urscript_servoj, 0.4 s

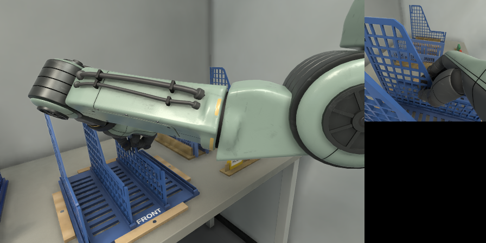R joints -39 19 79 -51 -99 132, 621 190 108, 55 -4 -83, -1 -100 4, 0, tips 20 46 148, 30 64 150, 8 65 149, -13 52 67. Torso joints 675. Camera 134 346 325, 80 -52 -31, -56 -83 -5
servoj([-0.6792, 0.3370, 1.3845, -0.8903, -1.7254, 2.3059])
rq_move(255)
set_thumb([0.020, 0.046, 0.148])
set_index([0.030, 0.064, 0.150])
set_middle([0.008, 0.065, 0.149])
set_ring([-0.013, 0.052, 0.067])
set_torso([0.675])

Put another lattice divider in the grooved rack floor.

servoj([-0.6799, 0.3376, 1.3560, -0.8870, -1.7102, 2.3273])
set_thumb([0.025, 0.080, 0.131])
set_index([0.026, 0.045, 0.141])
set_middle([0.007, 0.050, 0.141])
set_ring([-0.013, 0.051, 0.068])
